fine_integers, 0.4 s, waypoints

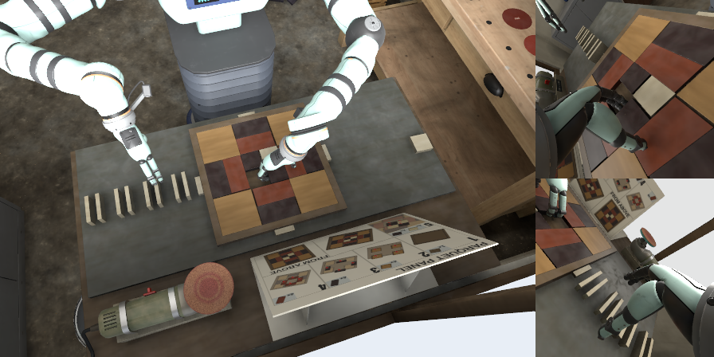R 488 -276 127, 0 0 -100, 98 18 0, 81, tips 13 -10 103, 20 90 104, 6 89 106. L 555 28 45, 1 26 -97, -1 97 26, 64, tips 13 -1 105, 21 -78 105, 6 -78 106. Base. Camera 913 -139 861, -39 15 -91, 29 96 3
48833,-27590,12701,-20156,-24069,16,8060,1258,-1012,10333,2045,8951,10417,580,8891,10559,55481,2808,4470,-86,30997,4060,6380,1307,-117,10479,2052,-7752,10546,557,-7762,10560,0,0,0

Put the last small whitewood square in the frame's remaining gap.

48835,-27601,12699,-20159,-24068,14,8060,1262,-1028,10366,2042,8953,10437,579,8912,10556,55537,2093,4634,-82,31006,4082,6397,1312,-93,10477,1954,-7779,10542,551,-7763,10560,-7,12,-1
